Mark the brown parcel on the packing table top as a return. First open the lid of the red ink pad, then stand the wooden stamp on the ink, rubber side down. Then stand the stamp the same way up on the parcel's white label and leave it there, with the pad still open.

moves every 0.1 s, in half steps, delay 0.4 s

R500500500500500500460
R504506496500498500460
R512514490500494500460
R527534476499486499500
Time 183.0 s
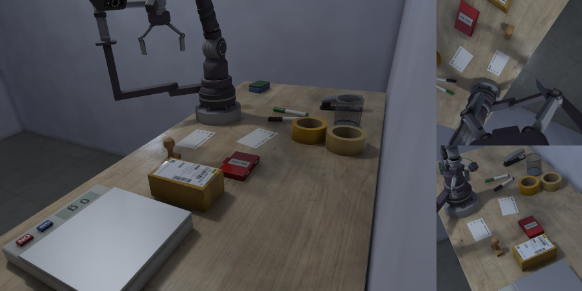C527 R462536457500600500404500472092e487497497

R543554458497476497460
R558572445496468496463
R568584437496462496500
R573590434496460496500
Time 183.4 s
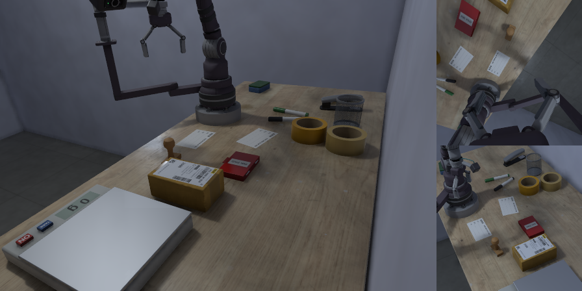C527 R463538456500600500405500470085e487497497

R575592433496458496500
R572594433496458496500
R572596433493458496500
R571598434493458496500
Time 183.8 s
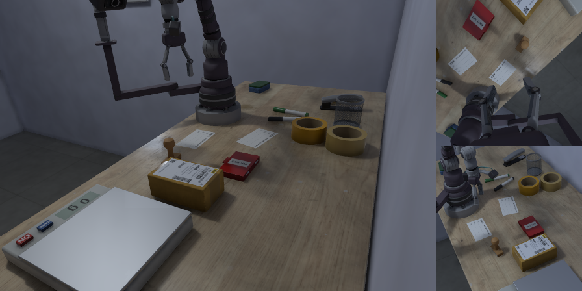C527 R473551447502600498412501452050e488499493

R569600436493460496500
R564600442496460496500
R556600448496462496500
R541586461496468496500
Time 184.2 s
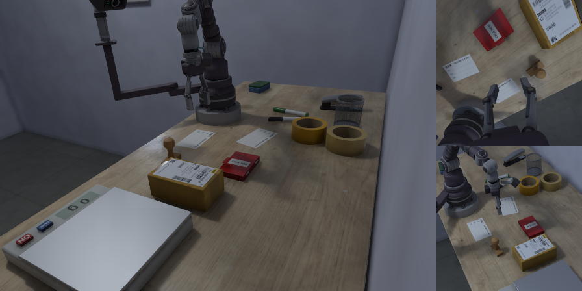C527 R485567435505600497427501431044e489504483

R526566475494478497500
R514540488496486499500
hold
R501506499
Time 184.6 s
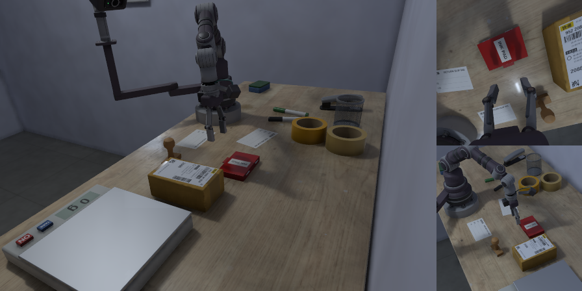C527 R496585425508600496445501416044e492515471

hold
hold
R499502499
R499510499
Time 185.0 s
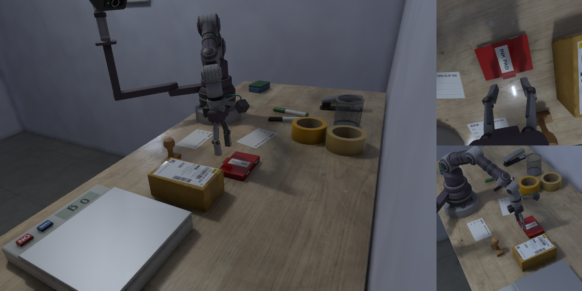C527 R499592423509599495452500412044e493521467

R499520499
R499532499
R500536500
R500532500
R500522500
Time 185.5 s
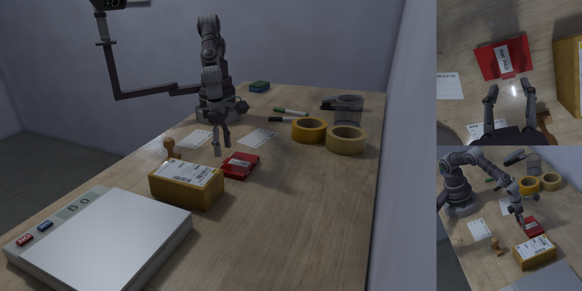C527 R499593423509599495453500412044e493522467

hold
hold
hold
R500500500500500500485
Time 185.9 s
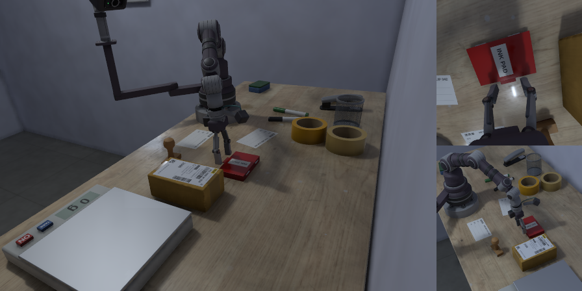C527 R498599422509599495452500412044e493525465

hold
hold
hold
hold
hold
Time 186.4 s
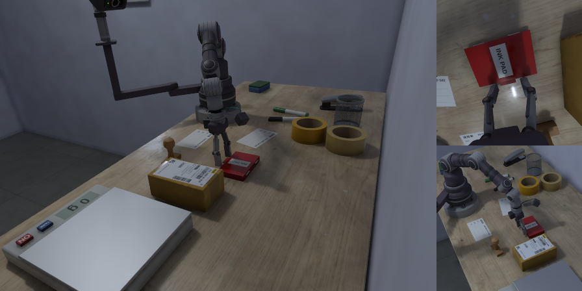C527 R498599422509599495452500412044e493526465

R500498500
R501490499
R504478498
R510462495
R514454494
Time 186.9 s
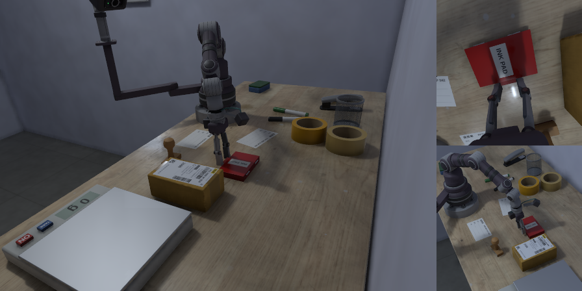C527 R498599422509599495452500412030e493526465

R517454491
R515464492
R511478494
R506490497
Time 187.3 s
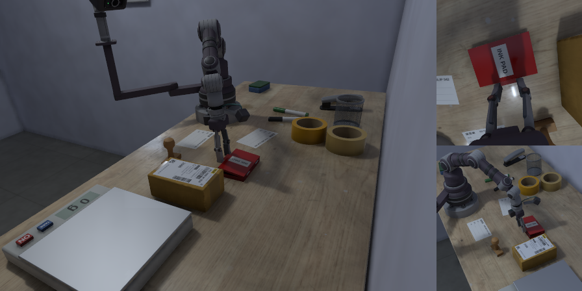C527 R499596422509599495452500412030e494524466

hold
hold
hold
R500500500500500500508
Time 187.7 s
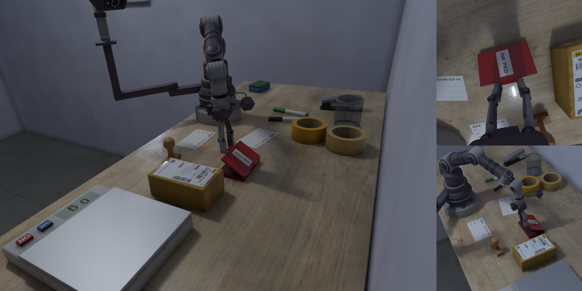C527 R502589421509599495452500412030e495522467

hold
hold
hold
R493504502497500492500
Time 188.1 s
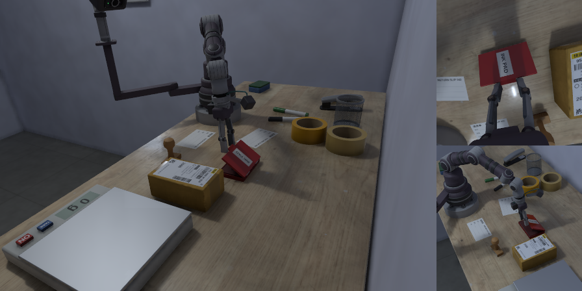C527 R502589421509599495452500412030e495522467

R483512506489500479500
R486526506483500468500
R500538500481500461500
R515532492481500464500
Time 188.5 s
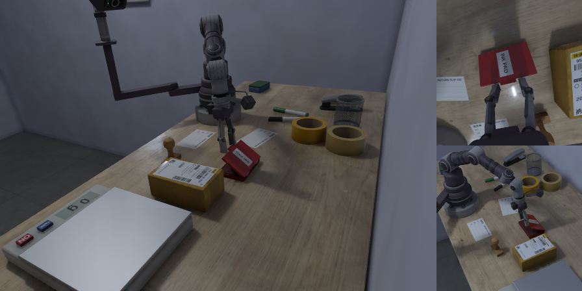C527 R502589421509599495453500412038e495522467

R525508487484500470500
R530478484486500477500
R537454480488500478500
R547448475491500483500
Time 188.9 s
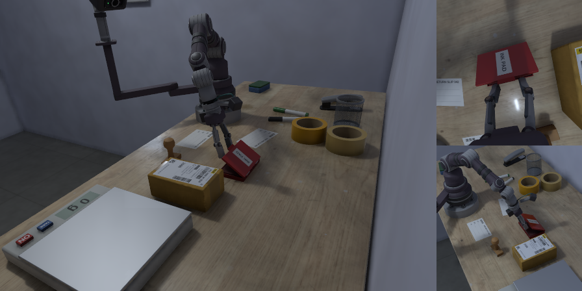C527 R500594421528595485453500412038e488522468

R558456469
R566474466498500496500
R568492464
R561506469
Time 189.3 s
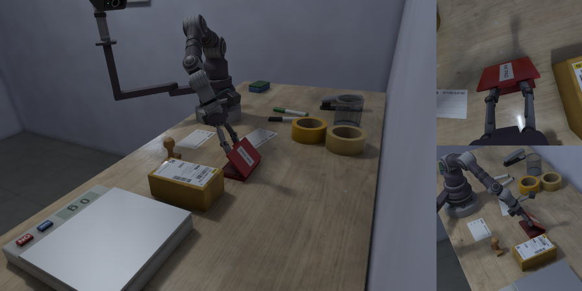C527 R506590418541588477452500412038e484523468

R548514474
R532514483
R517508491
hold
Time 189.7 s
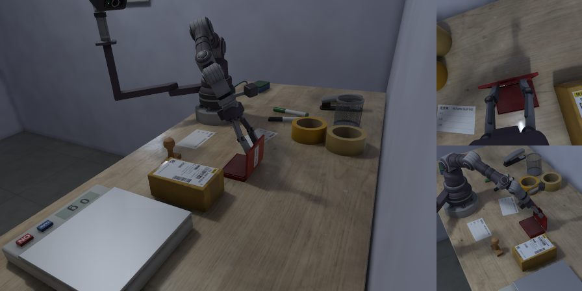C527 R517586412544587476453500412038e488524466

hold
hold
R489496506500502500514
R474490514499504499500
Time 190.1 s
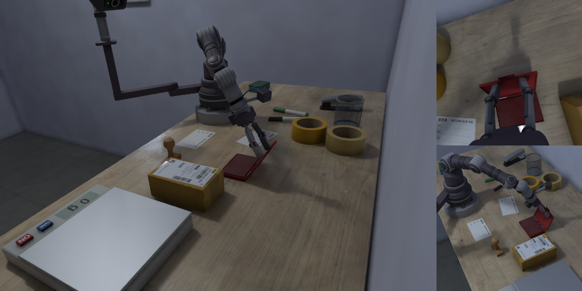C527 R523588409544587476453500412038e493530464

R446484527497516497500
R424480539496528496500
R405478548494540495500
R396480552494544495500
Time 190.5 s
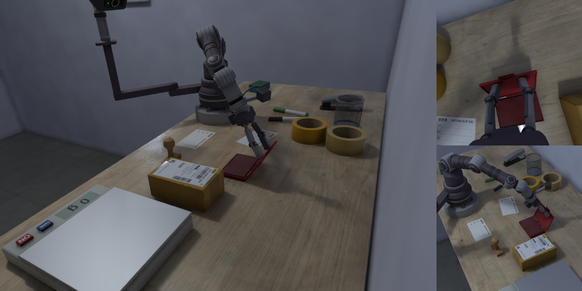C527 R522587410544587476452500412038e492529464

R392482553493546496500e449444562
R389484553493546496500e455456562
R388488555494546495500
R389490553494546495500
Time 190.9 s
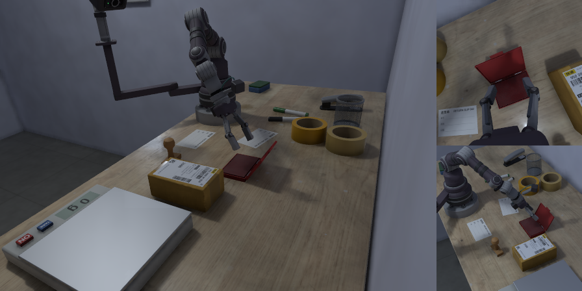C527 R508584416541585466437499422052e485518470

R388492552493546493500e484478542
R388494552491546495500e492484530
R389496548493544496500e492492517
R397498542494540495500e489500509
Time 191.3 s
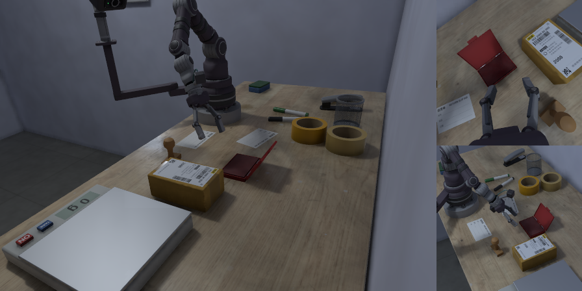C527 R489581426532582452418498442052e477510481

R419504526496532496500e487508499
R446508515497522497500e488510495
R471508506499512499500
hold
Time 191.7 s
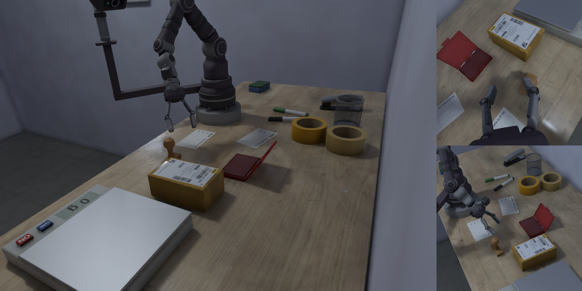C527 R469580435520578441406499467052e474506487

R497502500500502500500
hold
hold
R505514486
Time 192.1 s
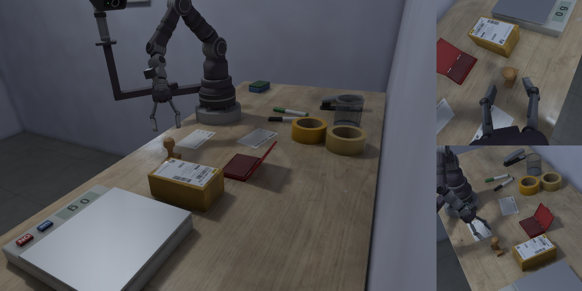C527 R460581438514577437402500479052e472508487

R508528470
R511544456
R510548450
R511542456
R507530469
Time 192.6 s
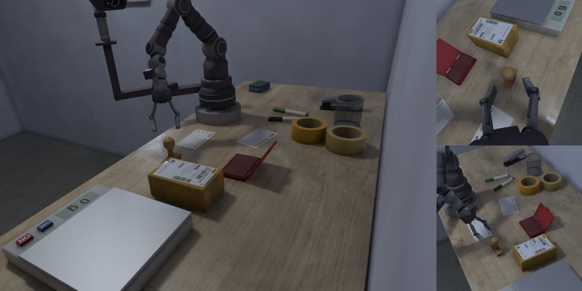C527 R460582437513577437402500480052e472508486

R505516483
hold
hold
R500500500499500501469
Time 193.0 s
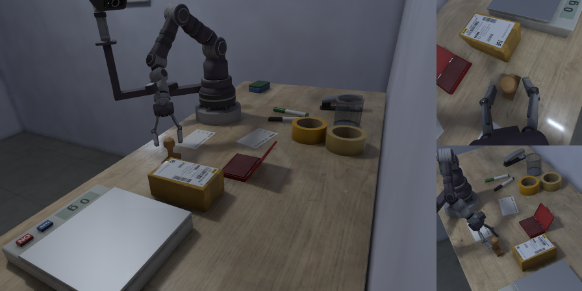C527 R462589429513577437402500480052e470515480

hold
R500500500500500500500
hold
hold
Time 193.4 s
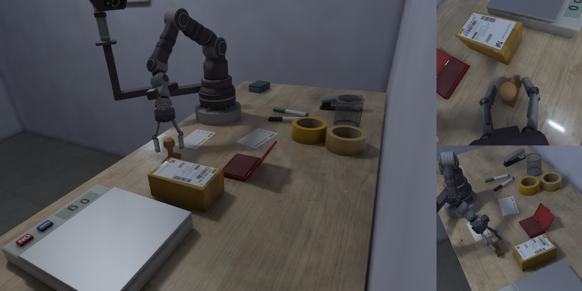C527 R463592427513577437402500480052e470517478

hold
hold
hold
hold
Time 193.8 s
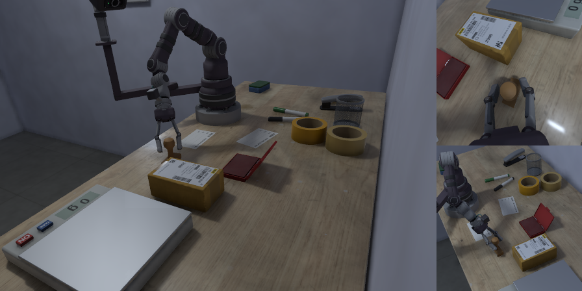C527 R463592427513577437402500480036e470517478

hold
R504488498
R517476496
R545464489500502500500
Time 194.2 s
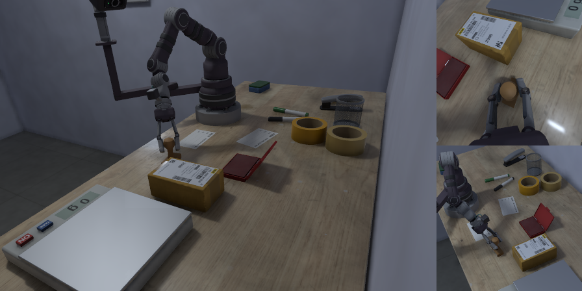C527 R463592427513577437402500480029e470517478

R576460482500504500500
R605464474500506500500
R622474470500506500500
R630484470500506500500
R633490470499506499500
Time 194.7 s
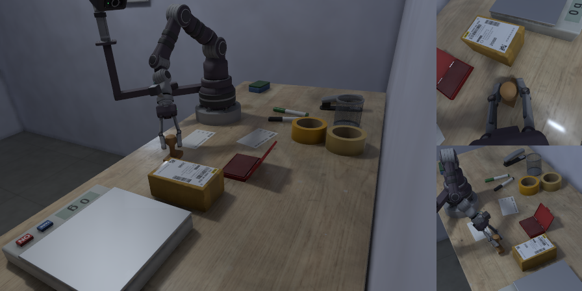C527 R465588426513577437402500480029e473514479

R627498470499506499500
R616504473499506499500
R588508480
R560510487500504500500
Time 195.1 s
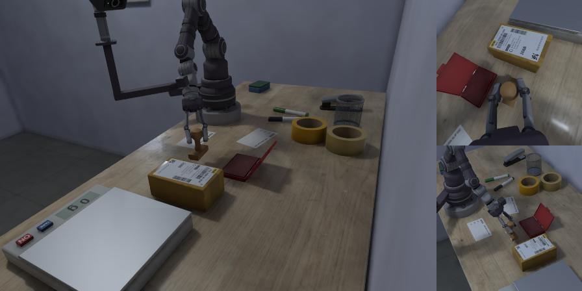C527 R485583421510577437401500484029e485508478

R531508493
hold
hold
hold
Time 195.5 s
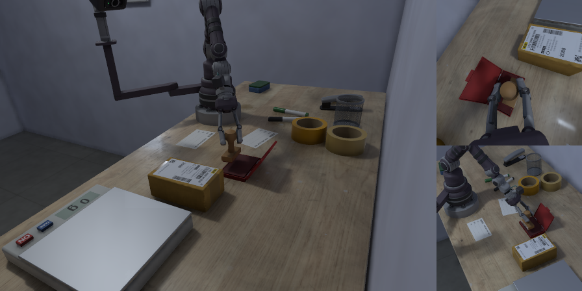C527 R506583416508576436401500488029e496510475

R500510500
R500518500
R500522500
R500520500
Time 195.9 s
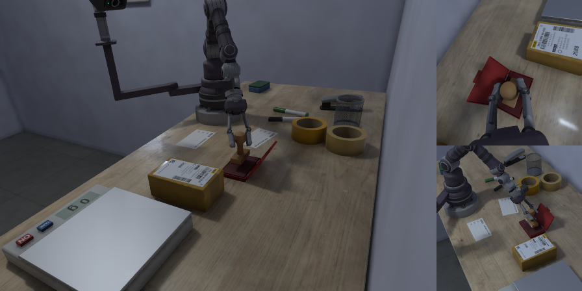C527 R510584415507577436401500489029e498511474

R500514500
R500508500500500500523
hold
hold
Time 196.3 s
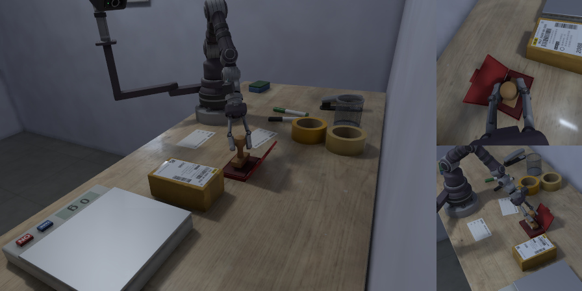C527 R510587415507576436401500489029e498512473

hold
hold
hold
hold
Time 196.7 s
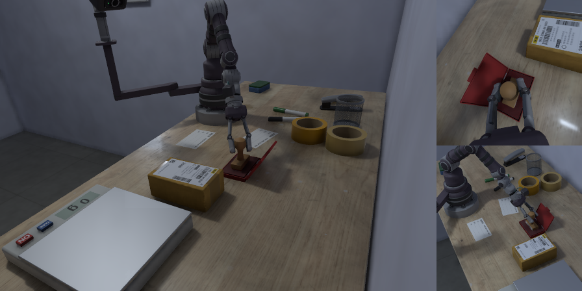C527 R510589415507576436401500489032e499514472

hold
hold
hold
hold
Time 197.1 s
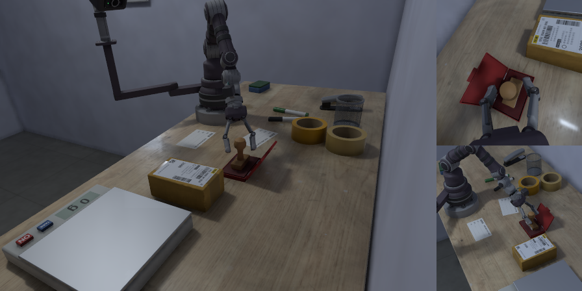C527 R510589415507576436401500489052e499514472

hold
R500500500500500500469
hold
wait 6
R500494500
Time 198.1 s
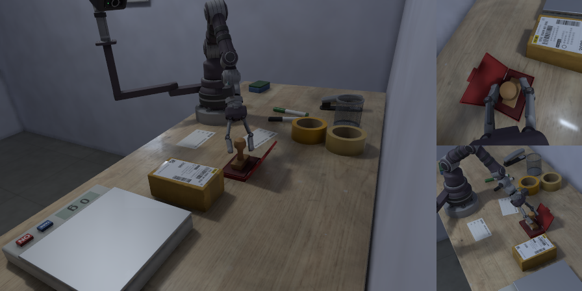C527 R510589415507576436401500489036e499514472

R499480499
R488458492
R474434481
R452424464
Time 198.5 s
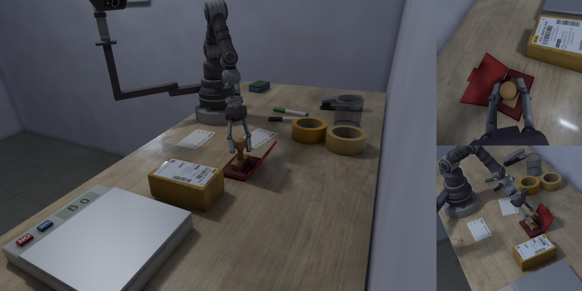C527 R510589415507576436401500489029e499514472

R431428445
R413444432
R402460424
R399480424
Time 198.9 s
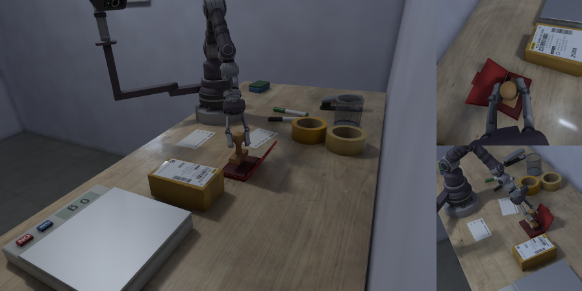C527 R508583414507577436401500489029e497510475

R403494425
R418506439
R441512457
R466512475
